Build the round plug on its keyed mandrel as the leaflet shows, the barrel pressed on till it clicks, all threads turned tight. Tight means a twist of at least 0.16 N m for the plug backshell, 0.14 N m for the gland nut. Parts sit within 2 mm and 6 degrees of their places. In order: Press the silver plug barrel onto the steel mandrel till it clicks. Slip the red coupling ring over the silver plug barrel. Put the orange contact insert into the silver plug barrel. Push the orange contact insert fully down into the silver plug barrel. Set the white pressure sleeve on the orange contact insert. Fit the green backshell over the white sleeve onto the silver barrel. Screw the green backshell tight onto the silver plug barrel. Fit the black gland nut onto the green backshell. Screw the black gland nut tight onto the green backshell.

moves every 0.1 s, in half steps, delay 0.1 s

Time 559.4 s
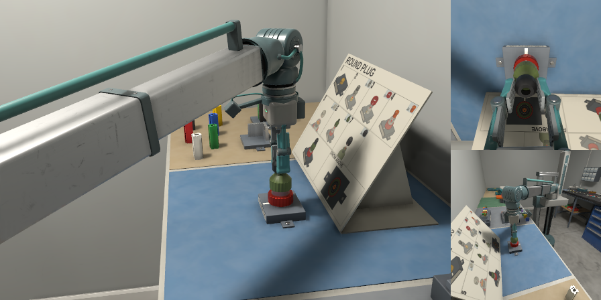C521 R522588458500600500484500599031e507534438

R500504500500548500500
R500502500500594500500
R500502500500634500500
R500502500500654500500
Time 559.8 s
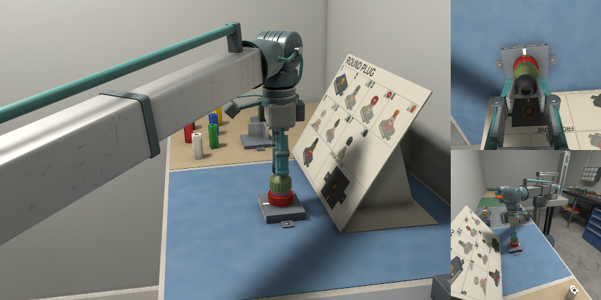C521 R522589458500600500502500600031e507534438

R500502500500660500500
R500502500500662500500
R500502500500664500500
R500502500500664500500
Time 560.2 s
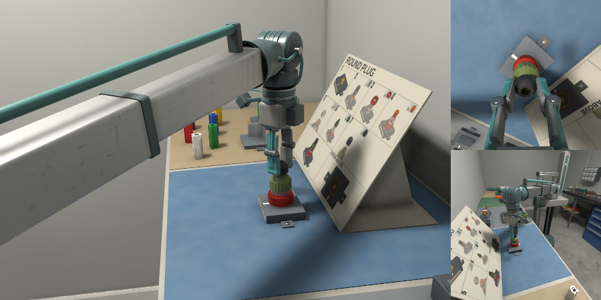C521 R522589458500600500573500568031e507534438

R500502500500666500500
R500502500500664500500
R500502500500666500500
R500502500499664499500
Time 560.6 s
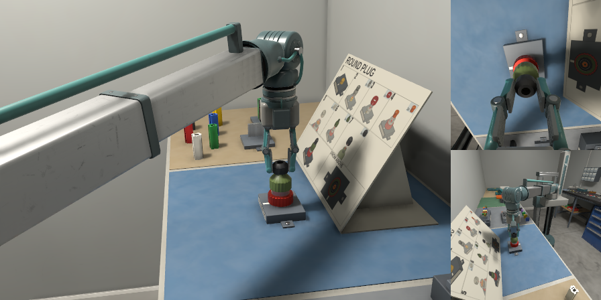C521 R522589458500600500599500490031e507534438

R500502500499664499500
R500502500499664499500
R500502500500666500500
R500502500500666500500
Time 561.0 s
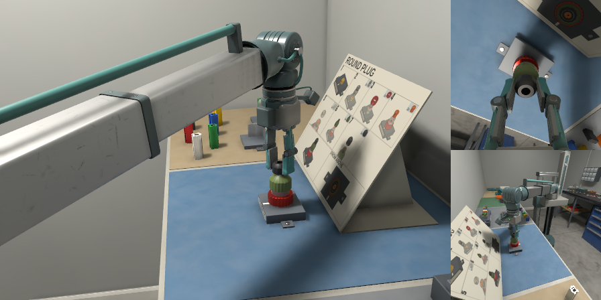C521 R522589458500600500558500418031e507535438

R500502500500666500500
R500502500500664500500
R500502500500664500500
R500502500500664500500
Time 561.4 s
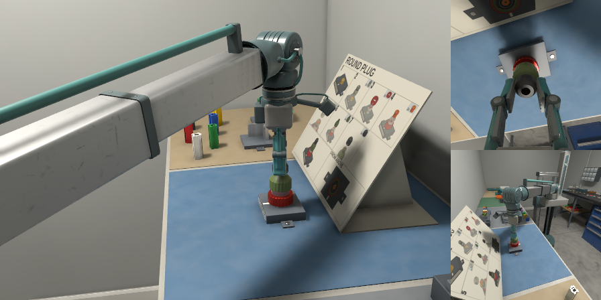C521 R522589458500600500476500403031e507535437

R500502500499658501500
R500502500499644501500
R500502500499608501500
R500502500500570500510
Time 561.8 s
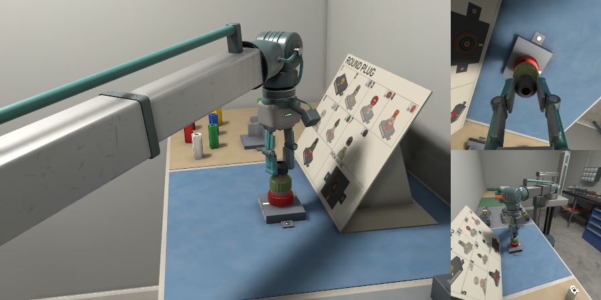C521 R522589458500600500412500452031e507535438

R500502500500536500507
hold
hold
hold
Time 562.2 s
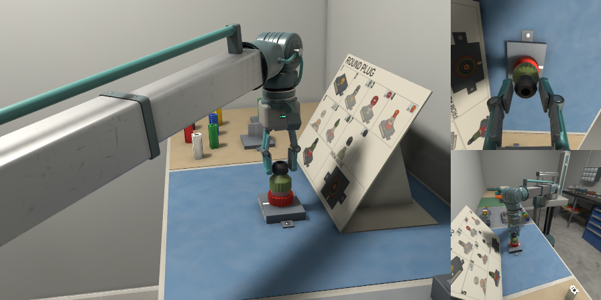C521 R522589458500600500402500480038e507535437

hold
R500498500500452500500
R500498500500402500500
R500498500500358500500
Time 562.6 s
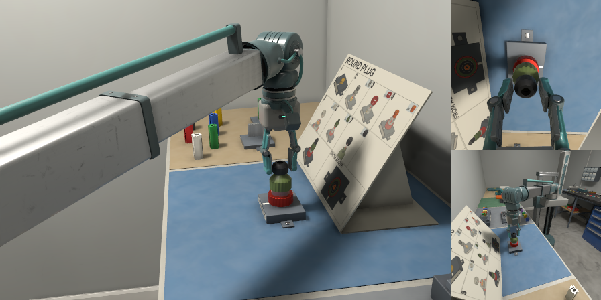C521 R522589458500600500402500478038e507535438

R500500500500338500500
R500500500500332500500
R500500500500330500500
R500500500500330500500
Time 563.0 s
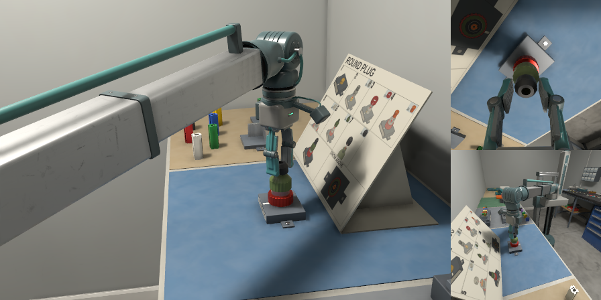C521 R522589458500600500445500417038e507535438

R500500500500328500500
R500500500500328500500
R500500500500328500500
R500500500500328500500
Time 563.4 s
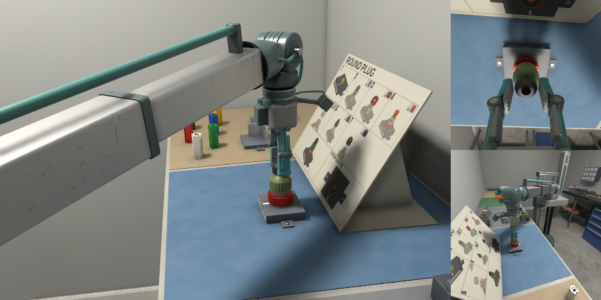C521 R522589458500600500530500405038e507535438

R500500500500328500500
R500500500500328500500
R500500500500328500500
R500500500500328500500
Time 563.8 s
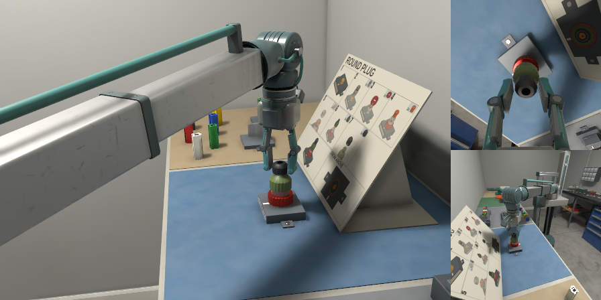C521 R522589458500600500593500464038e507535438

R500500500500328500500
R500500500500328500500
R500500500500330500500
R500500500500330500500
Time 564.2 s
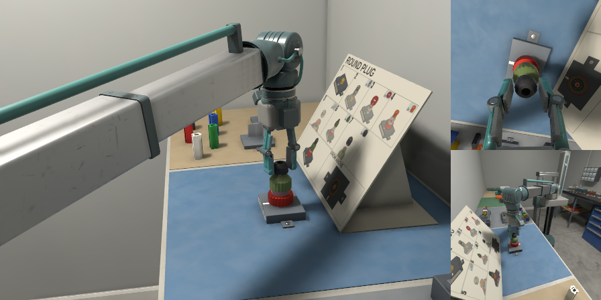C521 R522589458500600500587500550038e507535438

R500500500500332500500
R500500500500352500500
R500500500500380500488
R500500500500422500500
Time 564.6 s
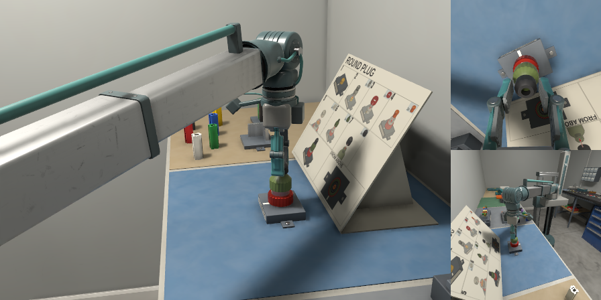C521 R522589458500600500519500598038e507535438

hold
hold
hold
hold
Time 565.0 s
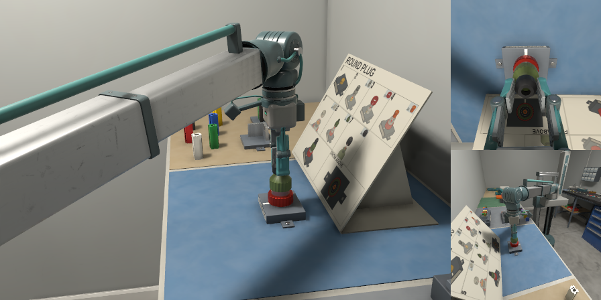C521 R522589458500600500485500599032e507535438

R500502500500508500500
R500502500500548500500
R500502500500594500500
R500502500500632500500
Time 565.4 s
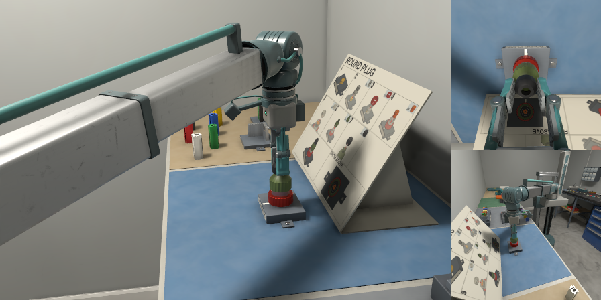C521 R522589458500600500489500599032e507535438

R500502500500652500500
R500502500500660500500
R500502500500664500500
R500502500500664500500
